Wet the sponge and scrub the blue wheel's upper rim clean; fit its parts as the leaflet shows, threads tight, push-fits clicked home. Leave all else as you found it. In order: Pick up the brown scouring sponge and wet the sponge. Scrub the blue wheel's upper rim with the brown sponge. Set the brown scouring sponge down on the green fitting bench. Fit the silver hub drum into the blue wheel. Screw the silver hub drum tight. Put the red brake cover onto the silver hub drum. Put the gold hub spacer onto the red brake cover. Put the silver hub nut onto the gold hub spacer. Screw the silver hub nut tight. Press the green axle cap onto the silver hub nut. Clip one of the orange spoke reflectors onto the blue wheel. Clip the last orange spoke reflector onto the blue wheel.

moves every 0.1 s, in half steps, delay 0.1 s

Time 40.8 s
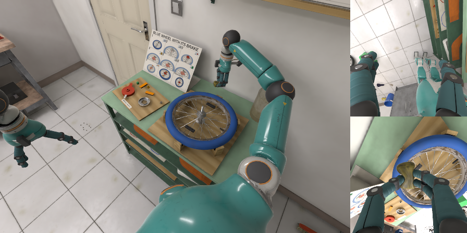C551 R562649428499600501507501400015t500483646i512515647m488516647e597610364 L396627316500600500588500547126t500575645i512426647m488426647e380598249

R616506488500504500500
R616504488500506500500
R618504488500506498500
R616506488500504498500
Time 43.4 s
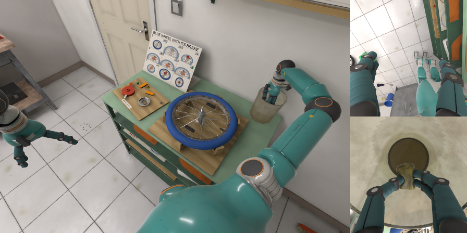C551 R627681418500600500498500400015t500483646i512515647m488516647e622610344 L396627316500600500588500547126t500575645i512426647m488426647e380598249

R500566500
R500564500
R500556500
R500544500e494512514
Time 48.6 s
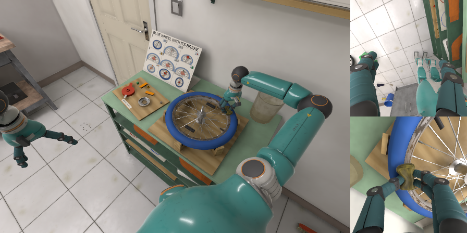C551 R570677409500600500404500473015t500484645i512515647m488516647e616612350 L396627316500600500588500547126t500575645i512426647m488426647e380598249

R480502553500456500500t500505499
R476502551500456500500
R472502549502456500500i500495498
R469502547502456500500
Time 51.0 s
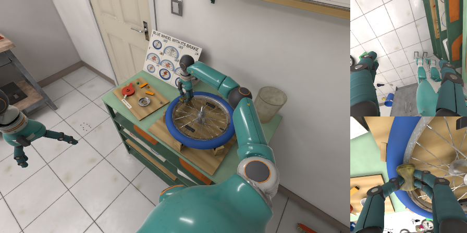C551 R511677427500600501566500425015t500483646i512516647m488516647e565626375 L396627316500600500588500547126t500575645i512426647m488426647e380598249

R461500461498456500500t500506498i500494498m500495498
R465500457500456500500
R469502453500456500500e504494500
R475502451500458502500m500496499
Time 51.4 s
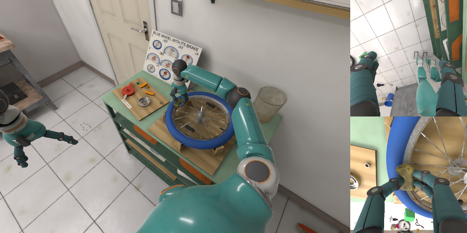C551 R503678417500600500587500451014t500484646i512515647m488516646e565626375 L396627316500600500588500547126t500575645i512426647m488426647e380598249

R478500449500458502500
R484500449498458500500
R488500448498456500500m500495499
R492500446500456500500
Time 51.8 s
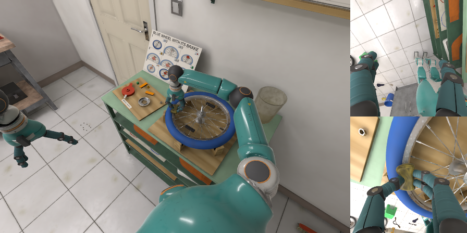C551 R499677406500600500598500483014t500484646i512515647m488516647e567626375 L396627316500600500588500547126t500575645i512426647m488426647e380598249

R496500444500458500500
R500500446498458500500m500496499
R504502450498460500500t500505499i500495499
R503502468500476500500t500504499i500496499m500497499
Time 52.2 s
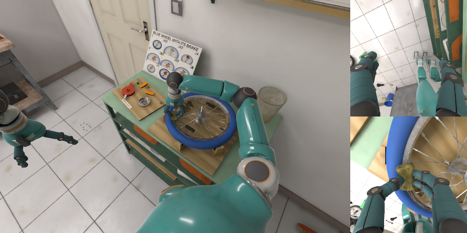C551 R499677394500600500599500515014t500484646i512515647m488516647e571626375 L396627316500600500588500547126t500575645i512426647m488426647e380598249

R502500490500492500500
Rt500503499
Ri500497499m500498499
R500498500t500503499
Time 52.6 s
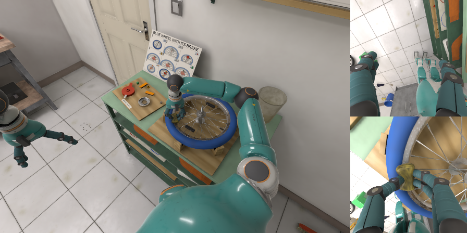C551 R499677393500600500598500519015t500483646i512515647m488516647e572626374 L396627316500600500588500547126t500575645i512426647m488426647e380598249

R500478500
R504454502t500503499
R524428505t500504499i500496499
R550412508t500505498m500496499
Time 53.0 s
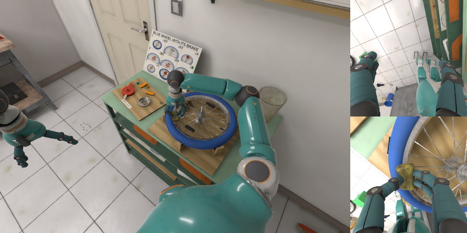C551 R501668393500600500598500518017t500482646i512515647m488517647e573621374 L396627316500600500588500547126t500575645i512426647m488426647e380598249

R574406512
R590418515
R606450517
R618480518m500496499
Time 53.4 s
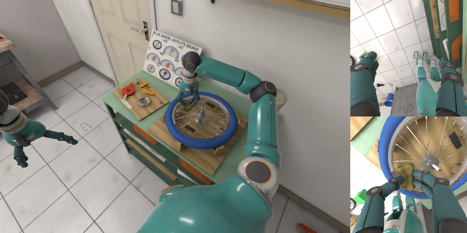C551 R521651396499600500598501518016t500483646i512516647m488516647e588613369 L396627316500600500588500547126t500575645i512426647m488426647e380598249

R624496518498502498500t500506498i500495498
R623498520
R623500520
R623500520
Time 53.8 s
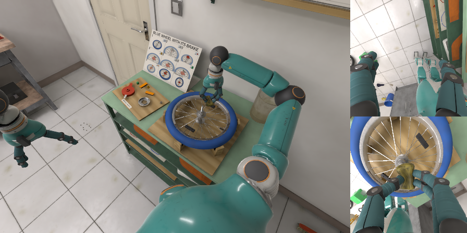C551 R548650400500600500598500517016t500483646i512515647m488516647e607610358 L396627316500600500588500547126t500575645i512426647m488426647e380598249

R623500520500502500500
R623500520
R623500520
R623500520
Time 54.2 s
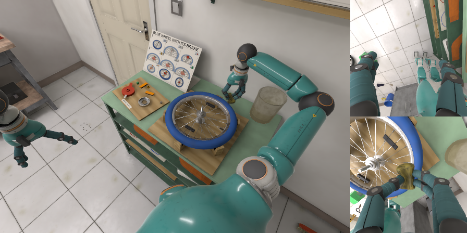C551 R576650405499600500599501516015t500483646i512515647m488516647e619606345 L396627316500600500588500547126t500575645i512426647m488426647e380598249

R623500520
R625500520500502498500
R623500520
R623502520
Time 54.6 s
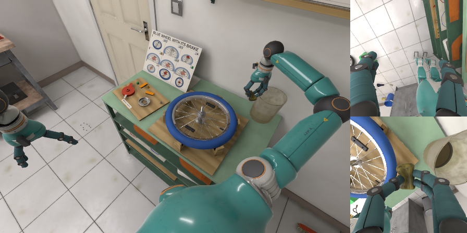C551 R604650409500600499599501515015t500483646i512515647m488516647e623602338 L396627316500600500588500547126t500575645i512426647m488426647e380598249

R619504520502500500500
R614504517
R590504515
R560504510500500498500
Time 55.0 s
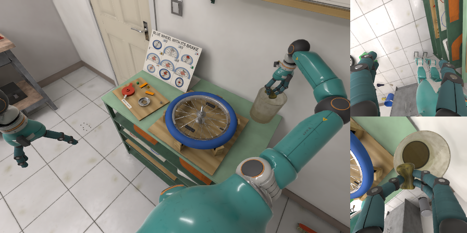C551 R628651413499600500599501515015t500483646i512515647m488516647e623604339 L397627316500600500588500547126t500575645i512426647m488426647e380598249

R528502505
R508500502
hold
R498500500
